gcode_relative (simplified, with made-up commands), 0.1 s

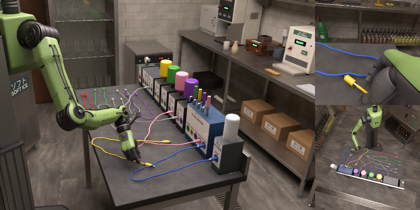R 249 -523 31, 26 -37 -89, -83 -56 -1, 16, tips 15 25 124, 16 68 125, 7 44 74, -10 40 66. Base. Camera -654 -1250 845, 74 52 -42, 59 -81 4

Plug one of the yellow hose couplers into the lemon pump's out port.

G91 G1 X-0.2 Y-0.2 Z-3.1 A0.5 B-0.2 C-0.1 S16.2
